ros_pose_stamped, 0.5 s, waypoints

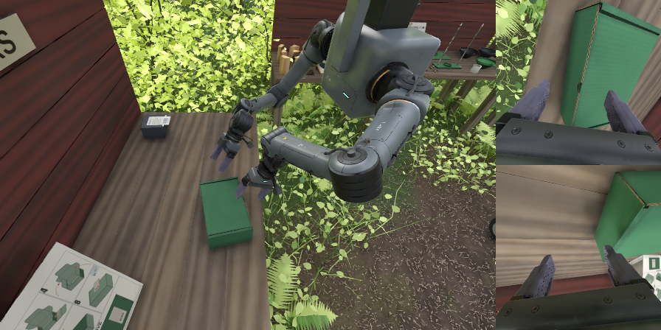R 549 -15 109, 56 20 -80, -22 97 9, 79. L 460 188 111, 43 1 -90, 90 1 43, 88. Base. Camera 613 731 855, -18 -68 -72, -97 23 2
right_pose: {position: {x: 0.5492, y: -0.0147, z: 0.1088}, orientation: {x: -0.092, y: 0.944, z: 0.077, w: 0.306}}
right_gripper: {position: 0.0788}
left_pose: {position: {x: 0.4601, y: 0.1878, z: 0.1112}, orientation: {x: 0.684, y: 0.695, z: 0.157, w: 0.153}}
left_gripper: {position: 0.0883}
base: {forward: 0.0000, left: 0.0000, turn_left: 0.000}

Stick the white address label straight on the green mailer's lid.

right_pose: {position: {x: 0.6037, y: -0.1576, z: 0.1097}, orientation: {x: -0.282, y: 0.893, z: -0.099, w: 0.336}}
right_gripper: {position: 0.0594}
left_pose: {position: {x: 0.4465, y: 0.2785, z: 0.1437}, orientation: {x: 0.684, y: 0.696, z: 0.157, w: 0.153}}
base: {forward: 0.0001, left: 0.0000, turn_left: 0.000}
